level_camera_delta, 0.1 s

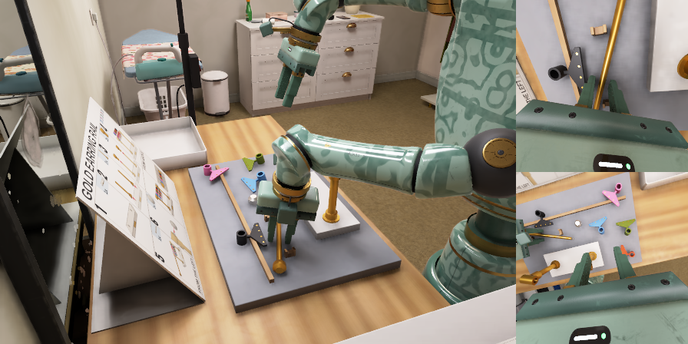R 54 303 849, -30 95 -4, -29 -5 96, 41. L 33 507 603, -13 98 12, 99 14 -5, 24. Base. Camera 1387, -1 51 86, 100 2 0

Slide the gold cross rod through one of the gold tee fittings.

L500500500 B500500500
